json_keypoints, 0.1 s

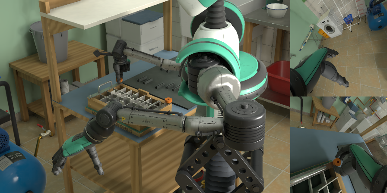R 492 -472 898, 0 0 -100, 23 -97 0, 26, tips 16 26 125, 24 67 125, 5 66 125, -10 43 56, -22 42 51. L 338 450 1068, 0 0 -100, -100 0 0, 96, tips 15 12 123, 21 -106 124, 4 -106 125, -13 -107 122, -28 -104 102. Base. Camera -86 1411 1833, 21 -86 -47, -98 -22 -3
{"right": {"points": [491.4, -472.0, 1017.6, 486.4, -449.6, 897.5, 496.9, -494.6, 897.6], "thumb": [15.5, 25.5, 124.6], "index": [24.0, 67.1, 125.1], "middle": [5.4, 66.3, 125.2], "ring": [-10.4, 43.1, 55.8], "little": [-22.1, 41.6, 50.7]}, "left": {"points": [337.6, 450.3, 1188.0, 279.8, 450.1, 1067.9, 395.8, 450.1, 1068.1], "thumb": [15.1, 12.0, 123.1], "index": [21.1, -105.7, 124.2], "middle": [4.0, -106.2, 125.3], "ring": [-12.5, -106.9, 121.5], "little": [-28.1, -104.4, 102.2]}, "base": [0.0, 0.0, 0.000]}

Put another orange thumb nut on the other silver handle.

{"right": {"points": [490.2, -473.3, 1018.2, 473.0, -455.2, 898.2, 507.6, -491.1, 898.2], "thumb": [16.0, 23.6, 124.6], "index": [24.1, 69.2, 125.3], "middle": [5.5, 67.7, 125.1], "ring": [-10.6, 43.3, 55.7], "little": [-21.7, 41.6, 50.6]}, "left": {"points": [335.7, 449.3, 1189.0, 278.1, 449.2, 1068.8, 394.1, 449.2, 1069.2]}}
